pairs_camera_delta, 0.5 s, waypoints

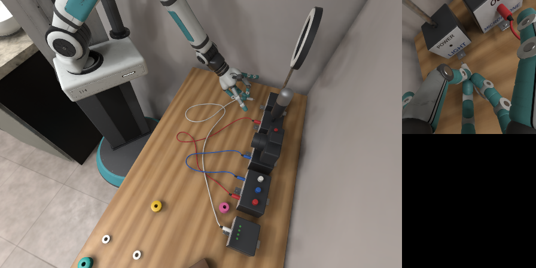R 199 -169 882, 70 59 40, -61 20 76, 5, tips 0 -9 144, 98 -32 140, 8 6 146, -9 9 146, -103 -33 138. Camera 719, -1 -53 -85

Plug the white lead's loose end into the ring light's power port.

position x=+30 y=+4 z=+11 rotation rx=-0.2 ry=+3.5 rz=-1.0 grip=-5 thumb thumb_x=+0 thumb_y=+0 thumb_z=+0 index index_x=+0 index_y=+0 index_z=+0 middle middle_x=-3 middle_y=+0 middle_z=-1 ring ring_x=+4 ring_y=-2 ring_z=-2 little little_x=-2 little_y=+0 little_z=-1
